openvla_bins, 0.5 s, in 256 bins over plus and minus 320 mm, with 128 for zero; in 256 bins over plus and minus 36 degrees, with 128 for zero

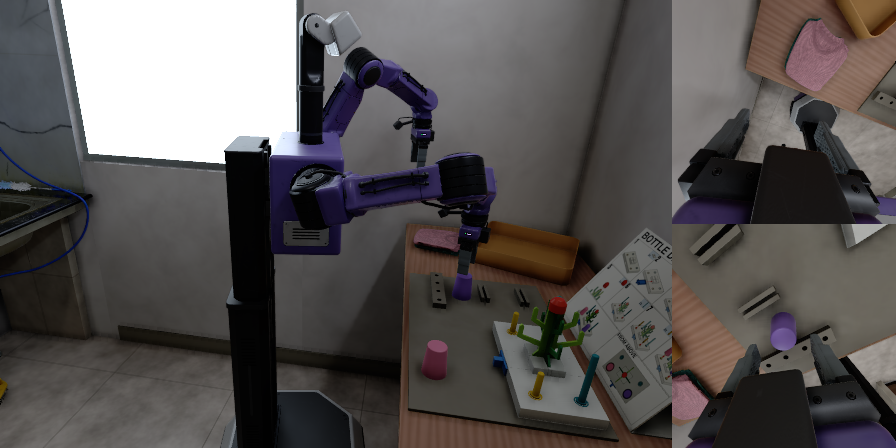R 364 112 1192, -3 93 37, -49 30 -82, 72. L 294 -223 1542, -3 93 37, 3 37 -93, 94. Base. Camera 639, 3 -93 -37

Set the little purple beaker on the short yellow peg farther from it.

128 130 129 128 128 128 196 128 128 128 128 128 128 255 128 128 128
